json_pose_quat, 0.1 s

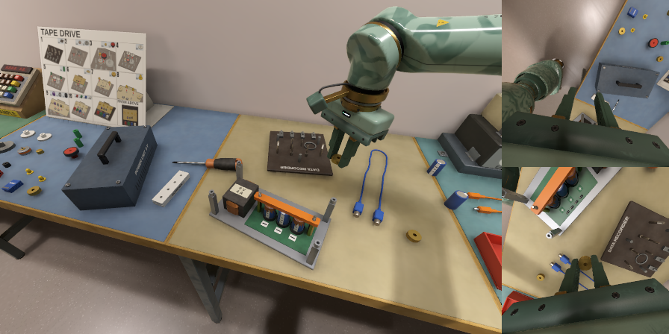R 547 -184 962, 0 1 -100, 88 48 1, 22. L 440 361 1124, 0 0 -100, 100 0 0, 36. Base. Head 0 43. Camera 204 0 1254, 73 0 -68, 0 -100 0
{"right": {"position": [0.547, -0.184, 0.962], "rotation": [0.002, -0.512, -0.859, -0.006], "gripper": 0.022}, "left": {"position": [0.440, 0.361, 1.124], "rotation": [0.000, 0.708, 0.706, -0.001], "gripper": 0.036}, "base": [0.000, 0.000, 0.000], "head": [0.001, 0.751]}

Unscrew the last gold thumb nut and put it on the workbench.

{"right": {"position": [0.558, -0.213, 0.928], "rotation": [0.001, -0.623, -0.782, -0.006], "gripper": 0.012}}
